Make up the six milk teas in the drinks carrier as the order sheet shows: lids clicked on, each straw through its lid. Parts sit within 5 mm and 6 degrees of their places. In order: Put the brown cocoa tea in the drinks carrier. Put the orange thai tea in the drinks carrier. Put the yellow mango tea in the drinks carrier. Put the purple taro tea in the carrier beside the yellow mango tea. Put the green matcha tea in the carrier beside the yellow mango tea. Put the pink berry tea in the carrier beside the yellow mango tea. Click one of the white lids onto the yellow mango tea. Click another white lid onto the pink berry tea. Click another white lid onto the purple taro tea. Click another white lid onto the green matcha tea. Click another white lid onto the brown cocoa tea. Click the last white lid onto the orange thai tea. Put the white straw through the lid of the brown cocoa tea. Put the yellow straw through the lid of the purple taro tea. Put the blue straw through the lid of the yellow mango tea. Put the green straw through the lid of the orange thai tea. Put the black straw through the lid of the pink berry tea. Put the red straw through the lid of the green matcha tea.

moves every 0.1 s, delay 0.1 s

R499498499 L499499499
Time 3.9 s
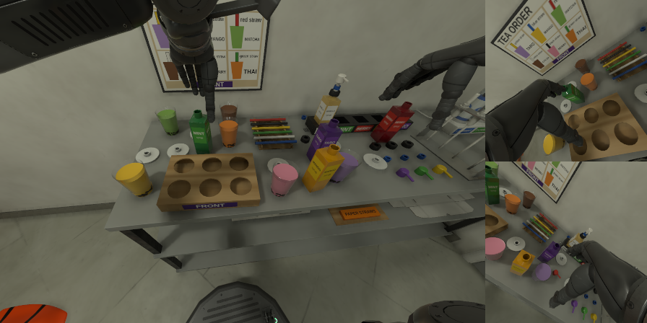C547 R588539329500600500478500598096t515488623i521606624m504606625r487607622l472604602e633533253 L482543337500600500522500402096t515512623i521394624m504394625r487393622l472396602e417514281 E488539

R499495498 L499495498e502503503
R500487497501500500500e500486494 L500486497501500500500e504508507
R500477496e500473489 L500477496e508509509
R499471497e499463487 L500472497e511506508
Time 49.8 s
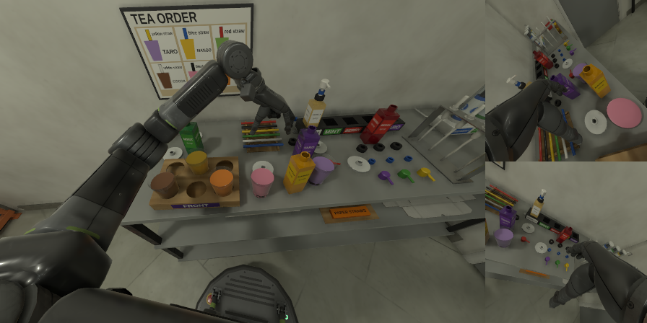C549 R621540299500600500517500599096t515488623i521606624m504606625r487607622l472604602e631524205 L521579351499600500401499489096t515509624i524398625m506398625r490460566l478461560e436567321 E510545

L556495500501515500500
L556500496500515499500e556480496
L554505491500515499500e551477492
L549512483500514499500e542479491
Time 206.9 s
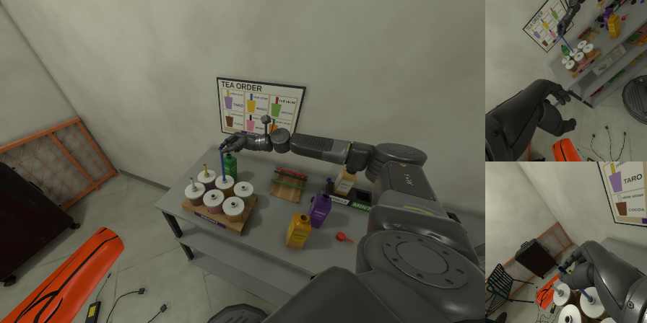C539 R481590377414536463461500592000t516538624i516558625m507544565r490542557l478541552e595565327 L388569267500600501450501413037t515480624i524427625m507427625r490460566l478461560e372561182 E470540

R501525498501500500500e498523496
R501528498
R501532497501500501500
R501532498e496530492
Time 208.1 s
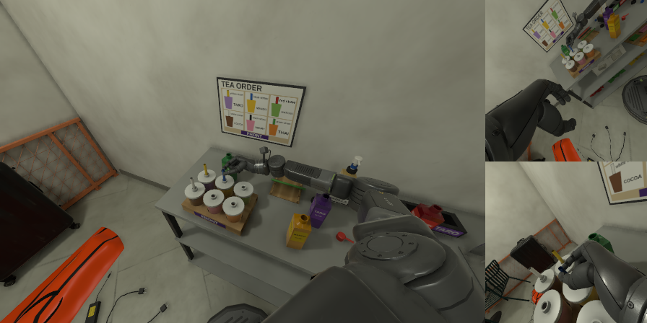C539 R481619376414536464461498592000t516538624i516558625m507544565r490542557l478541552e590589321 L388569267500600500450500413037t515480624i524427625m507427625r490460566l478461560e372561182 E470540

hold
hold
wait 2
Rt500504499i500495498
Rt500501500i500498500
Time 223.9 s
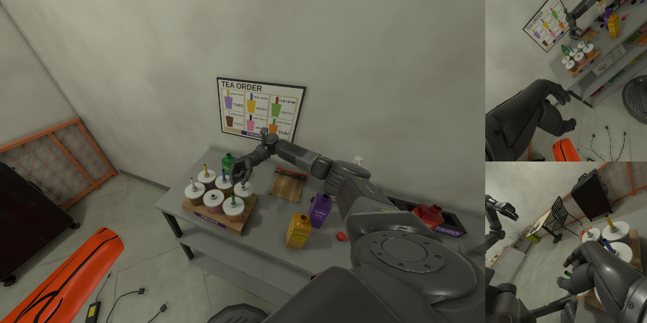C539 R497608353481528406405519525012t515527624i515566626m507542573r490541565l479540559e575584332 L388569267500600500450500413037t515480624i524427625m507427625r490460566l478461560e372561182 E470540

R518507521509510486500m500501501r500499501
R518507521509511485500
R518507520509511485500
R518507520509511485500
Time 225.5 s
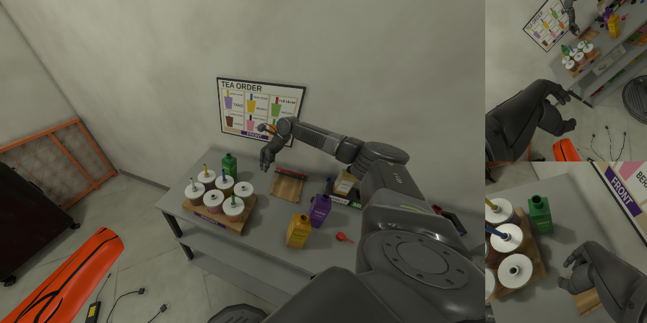C539 R525625388484584448473547584012t515527624i515566626m507543574r490540566l479539560e588567331 L388569267500600500450500413037t515480624i524427625m507427625r490460566l478461560e372561182 E470540

R515510519510511485500e495495504
R516510519509511485500
R516509520509511485500
R516510520509511486500
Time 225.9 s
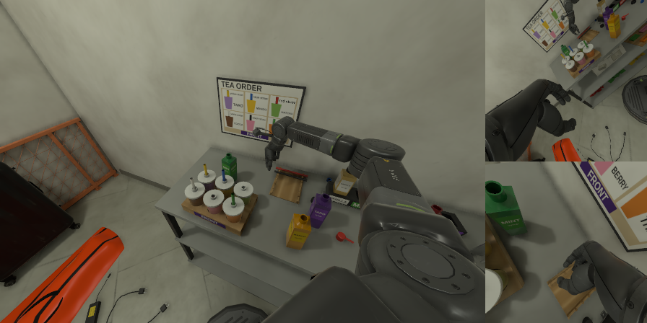C539 R532629397496592462496538592012t515527624i515566626m507543574r490540566l479539560e586566332 L388569267500600500450500413037t515480624i524427625m507427625r490460566l478461560e372561182 E470540

R515510520509511486500
R516511520509511485500
R515511520509511485500
R515512520509510485500
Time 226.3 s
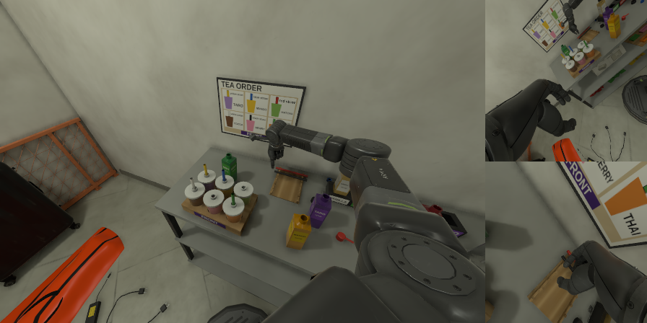C539 R539634406510596473517525595012t515527624i515566626m507543574r490540566l479539560e581567335 L388569267500600500450500413037t515480624i524427625m507427625r490460566l478461560e372561182 E470540

R516513520509510485500
R515517519509510486500
R515524519509511486500
R512529514508508489500
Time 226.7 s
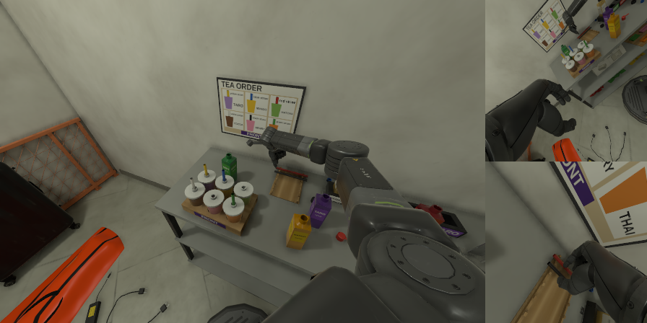C539 R546640415526595482534508594012t515527624i515566626m507543574r490540566l479539560e572570338 L388569267500600500450500413037t515480624i524427625m507427625r490460566l478461560e372561182 E470540

R507529508505505494500
R503521502
hold
hold
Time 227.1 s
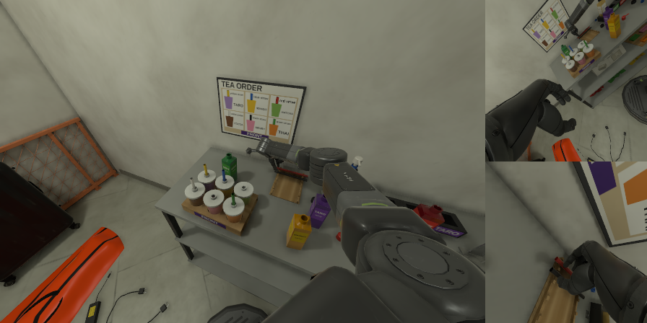C539 R549650418532594485541500591012t515527624i515566626m507543574r490540566l479539560e562577338 L388569267500600500450500413037t515480624i524427625m507427625r490460566l478461560e372561182 E470540

hold
hold
Re499496502
R500499500
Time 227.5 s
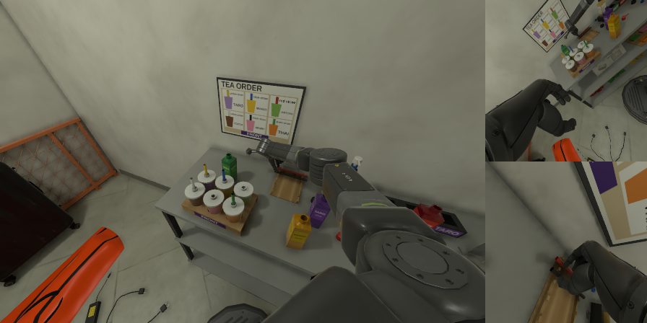C539 R549651418532594486541500591012t515527624i515566626m507543574r490540566l479539560e562577339 L388569267500600500450500413037t515480624i524427625m507427625r490460566l478461560e372561182 E470540

R500499500e496490504
Re495488505
Re495487505
R501499499500500500500e496489504
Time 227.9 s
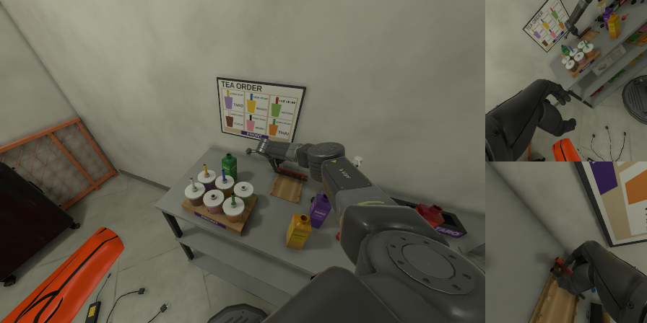C539 R548651418532594486540500591012t515527624i515566626m507543574r490540566l479539560e561573340 L388569267500600500450500413037t515480624i524427625m507427625r490460566l478461560e372561182 E470540

Re496490503
hold
hold
hold
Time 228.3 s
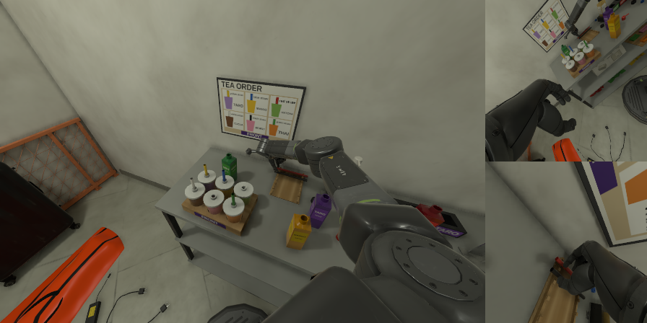C539 R549651418532594486540500591012t515527624i515566626m507543574r490540566l479539560e559570341 L388569267500600500450500413037t515480624i524427625m507427625r490460566l478461560e372561182 E470540

R501504499
R502508500500500499500
R501511500
R500511499
R501510499
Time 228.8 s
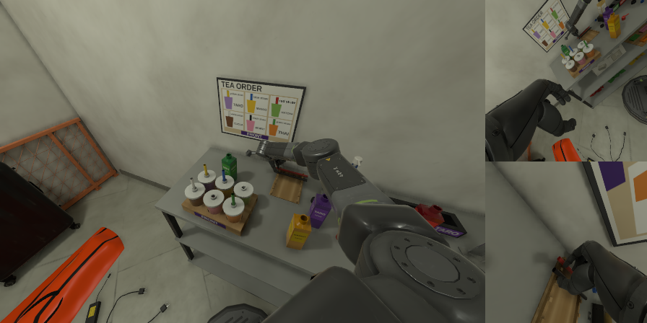C539 R549653418533593486540500591012t515527624i515566626m507543574r490540566l479539560e557572341 L388569267500600500450500413037t515480624i524427625m507427625r490460566l478461560e372561182 E470540

R501509499
hold
R501503499
hold
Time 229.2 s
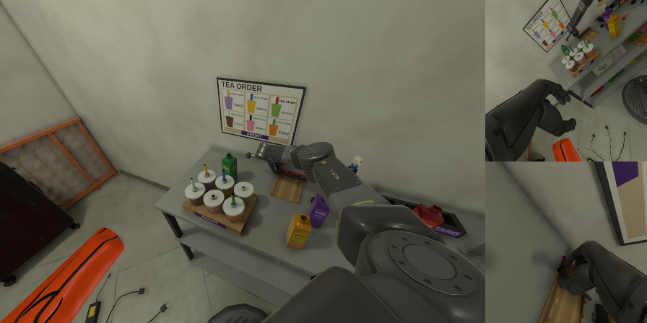C539 R549657419533593486540500592011t513528624i515566626m507543574r490540566l479539560e556574341 L388569267500600501450501413037t515480624i524427625m507427625r490460566l478461560e372561182 E470540

Rt503499501
R502503499
Rt503504501i501494500
Rt502505500
Rt502506500i501493500
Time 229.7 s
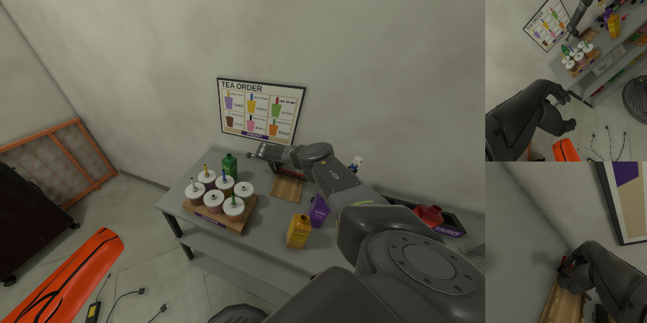C539 R549657419533593485540500591010t513529624i515564626m507543574r490540566l479539560e555575341 L388569267500600501450501413037t515480624i524427625m507427625r490460566l478461560e372561182 E470540

Rt502507500i500494500
Rt501505500i501494500
Rt500501499i500497499
Rt501505498i501494497m500500499r500500499l500501499
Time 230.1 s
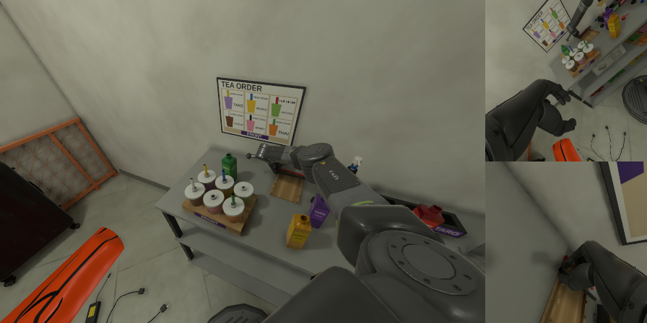C539 R549658418533593485540500591001t515535625i516557626m507543574r490540566l479539560e555575340 L388569267500600500450500413037t515480624i524427625m507427625r490460566l478461560e372561182 E470540

Rt501508498i502491497m500500497r500500497l501500497
R501493500i501493498l501500497
R501484500m500500497r500500497l501501497
R498472498500499502500t499501501i499500501m500500503r500500503l500500502
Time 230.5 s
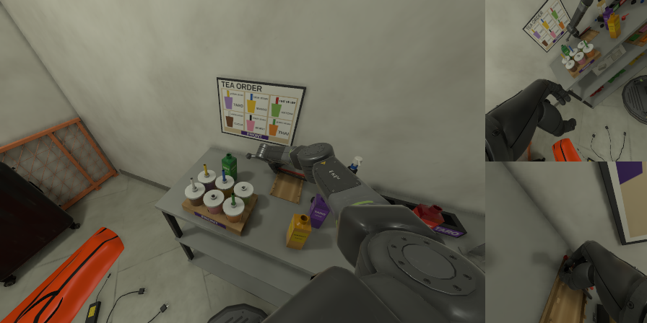C539 R549657418533593486540500592000t515539624i517551624m507543571r490540563l479539557e556575340 L388569267500600500450500413037t515480624i524427625m507427625r490460566l478461560e372561182 E470540

R494461493500498505500t500503501
R488456488499496508500t500504500e534468498
R481457482499494513500t501504498i501496498m500501500e537471495
R476462478498492516500t501506497i502492497m500500497r500500497l500500498e537477491
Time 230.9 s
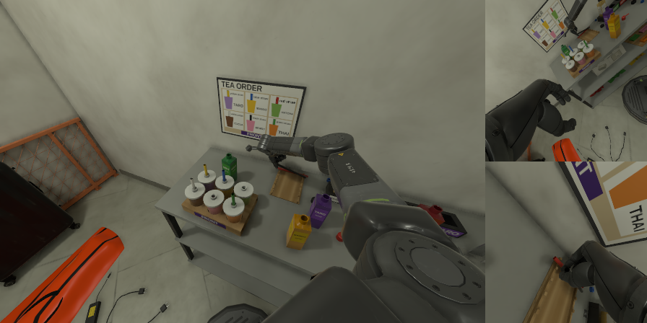C539 R546644416528595486538502593000t515540625i516553626m507543574r490540566l479539559e566565340 L388569267500600500450500413037t515480624i524427625m507427625r490460566l478461560e372561182 E470540

R475465476498492517500t501506497i501493497l501500497e534482489
R474467476498491518500t501508498i501493498m500500497r500500497
R474469477498491518500m500500497r500500497l501501497
R474470477498491518500m500500497r500500497
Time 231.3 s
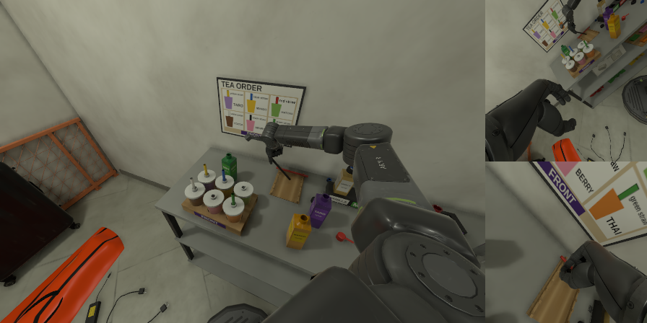C539 R535629407507599487525511596000t515540624i517551625m507543571r490540563l479539557e580557336 L388569267500600500450501413037t515480624i524427625m507427625r490460566l478461560e372561182 E470540

R474470477498492517500m500500497r500500497l500500498
R474470477498492517500m500500497r500501498l500500498
R479475482499493515500m500500497r499501498l500501498
R489487490m500501498
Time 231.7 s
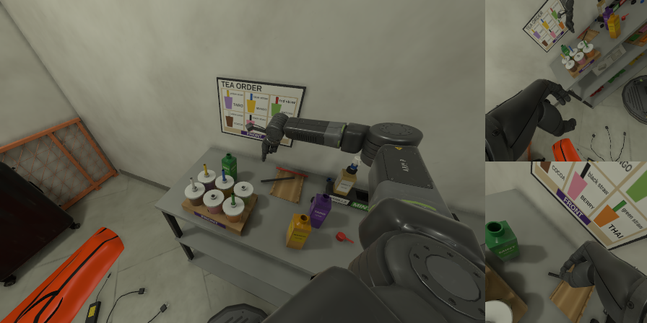C539 R523617398485598484510518598000t515541624i517551625m507544567r491540560l479540554e589554331 L388569267500600500450500413037t515480624i524427625m507427625r490460566l478461560e372561182 E470540

Rm500501498r499501499l500501499
Rr500501499
R500499500t500504499i500496499m499500500r500501499
Rm500500502r500501501l500500501
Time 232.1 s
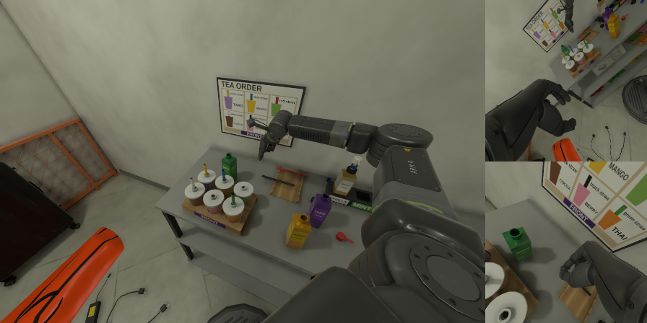C539 R520614395479596483506519598000t515541624i517551625m507545564r490541558l478541552e592554330 L388569267500600500450500413037t515480624i524427625m507427625r490460566l478461560e372561182 E470540

Rr500500502
R501501500t501504498m500500502
R503507503499501497500t500500499i500501500m500499503r500500502l501499502
R505516507497502494500t500493500i499509501m500499505r500500503l501498503
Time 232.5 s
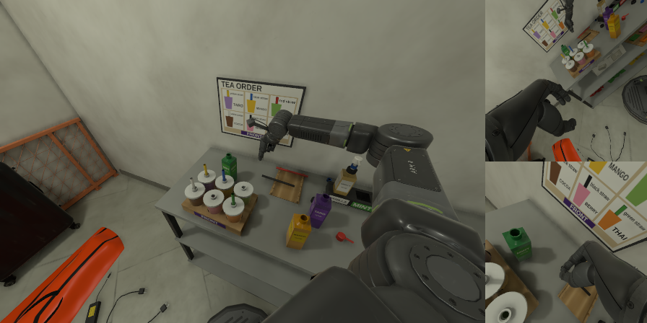C539 R520614395479596483506519598000t515540625i517551626m506544566r490542559l478541553e592554330 L388569267500600500450500413037t515480624i524427625m507427625r490460566l478461560e372561182 E470540

R508527513494504490500t500488500i498516501m500500506r500500504l500499502
R511535517492505487500i499515500m500500505l500500502
R513540519491506485500r500500502l500500502
R513542519492506485500i500504499r500500502
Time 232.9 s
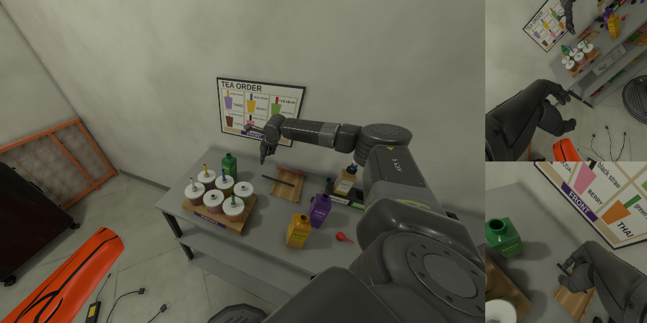C539 R523622399487597478511524597006t514532624i515561627m506544572r490541563l478539556e583556335 L388569267500600501450500413037t515480624i524427625m507427625r490460566l478461560e372561182 E470540

R512543517493505486500l500500502
R511543514493505487500r500499501e455520511
R507536509496503492500i499500500r500499501e465517507
R503525504l501500501
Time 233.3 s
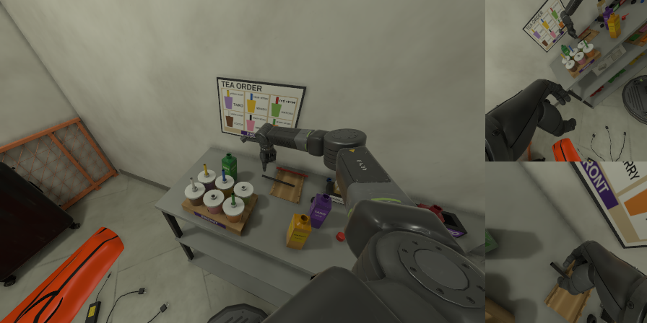C539 R530642406507593465526532591012t515528624i516566626m506544574r490541565l478539559e566564340 L388569267500600500450500413037t515480624i524427625m507427625r490460566l478461560e372561182 E470540

R502513501501500499500
hold
hold
hold
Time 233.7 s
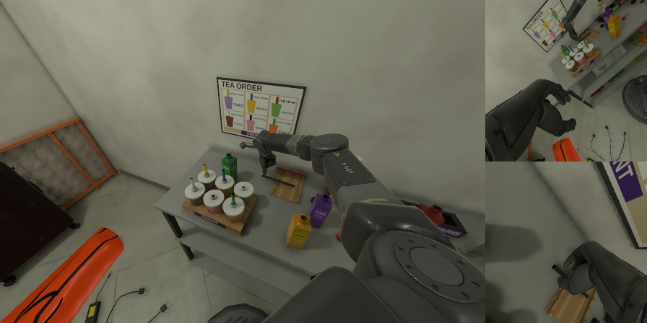C539 R531649408509593464528532590013t515527624i515566626m506543574r490540566l479539560e561567341 L388569267500600500450500413037t515480624i524427625m507427625r490460566l478461560e372561182 E470540

hold
R500503499
R500507499
R500510499500501500500
R500511499
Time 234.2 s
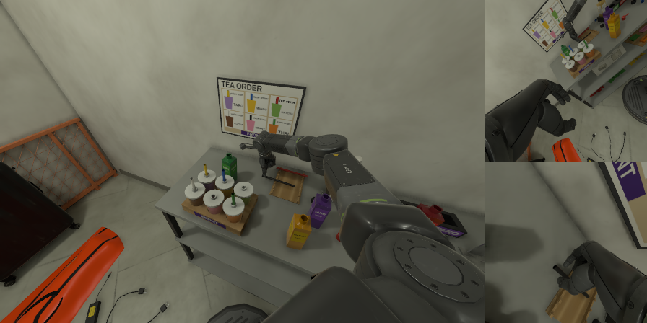C539 R530650408509593464528532591013t515527624i515566626m506543574r490540566l479539560e561568341 L388569267500600500450500413037t515480624i524427625m507427625r490460566l478461560e372561182 E470540

R501511499
R501509499
R501505499
R500501499
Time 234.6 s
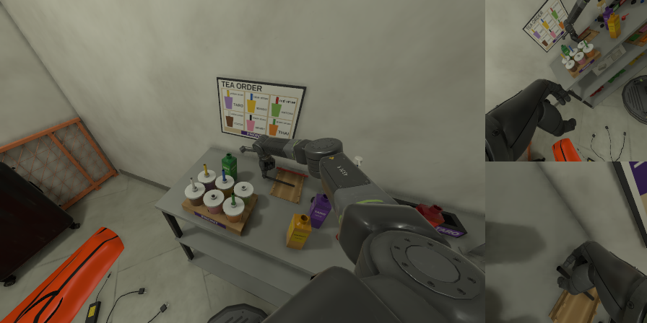C539 R530655407509593464529532590013t515527624i515566626m506543574r490540566l479539560e559571341 L388569267500600500450500413037t515480624i524427625m507427625r490460566l478461560e372561182 E470540

R500499499500501500500
hold
hold
Rt501505500i501495500
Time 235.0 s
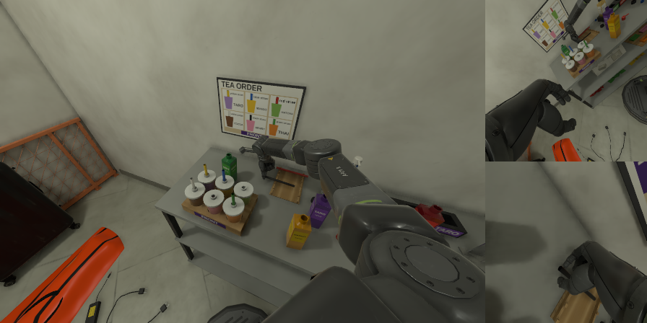C539 R530656407509593464529532590013t515527624i515566626m506543574r490540566l479539560e558571341 L388569267500600500450500413037t515480624i524427625m507427625r490460566l478461560e372561182 E470540

hold
Rt500505500i500495500
Rt500504500i500495500
Rt500504500i500495500
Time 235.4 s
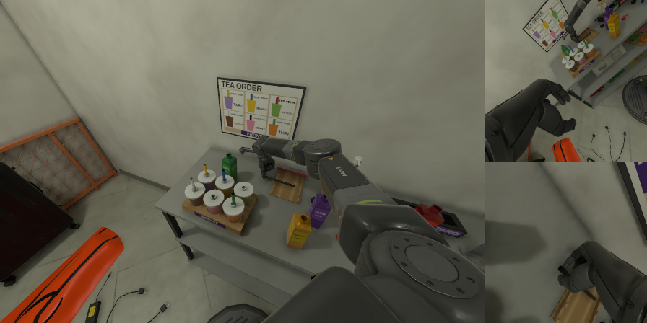C539 R530656407509593464529532590005t515533624i515561626m506543574r490540566l479539560e558571341 L388569267500600500450500413037t515480624i524427625m507427625r490460566l478461560e372561182 E470540

Rt500504500i501494500
Rt500501500i501497500
Rt500505499i501494498m500500499r500500499l500500499
Rt501507498i501492497m500500497r500500497l500500497
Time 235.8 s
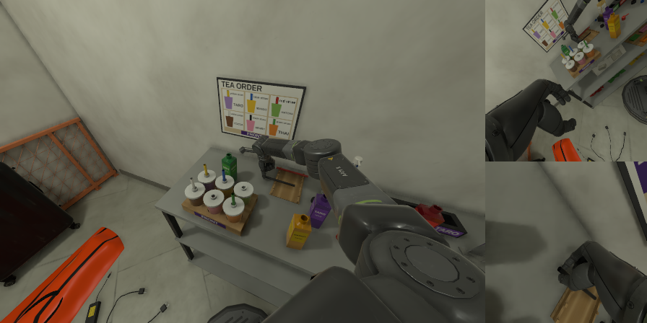C539 R530656407509593464529532590001t515534625i516558626m506543574r490540566l479539560e558571341 L388569267500600500450500413037t515480624i524427625m507427625r490460566l478461560e372561182 E470540

Rt501508497i501493497
R501493500t501510497i501492498m500500497r500500497l500500497
R501484500m500500497r500500497
R499471498500499502500t500508498m500500497l501501498
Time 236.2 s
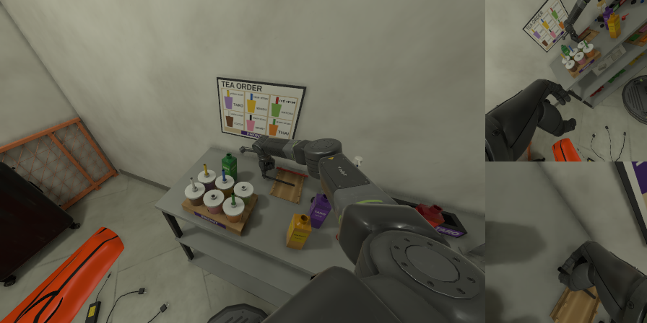C539 R530654407509593464529532590000t515536624i516557626m506544570r490540562l479540556e558571341 L388569267500600500450500413037t515480624i524427625m507427625r490460566l478461560e372561182 E470540

R495460493500498504500m500500497r500500497l501501498
R490454488500497509500e530475497
R483454482501496514500t501507498m500500497r500501498l500500498e534476494
R479457478501495517500
